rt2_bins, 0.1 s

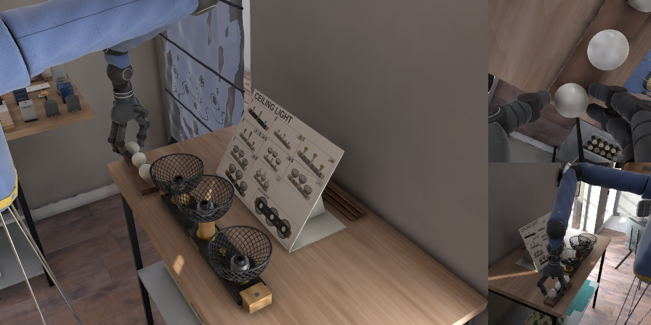R 529 244 69, 0 1 -100, -90 -44 0, 48, tips 0 -36 176, 15 34 178, -15 34 178. Base. Camera 179 -1085 877, 42 72 -55, 86 -51 -2

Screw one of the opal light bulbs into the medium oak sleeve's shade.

0 128 128 128 128 128 128 192 128 128 128 128 128 128 128 128 128 128 128 128
